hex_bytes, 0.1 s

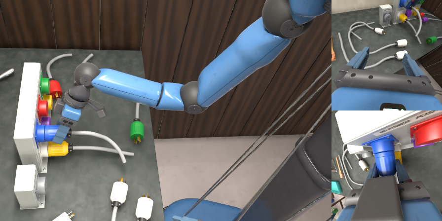R -186 952 606, -36 86 -37, -13 35 93, 49. L 156 919 296, -78 50 37, 46 7 88, 94. Base. Camera 1909, 12 78 61, 99 -16 0

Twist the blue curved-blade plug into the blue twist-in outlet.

80C8058038297EE81B963800800800800800800000800800800
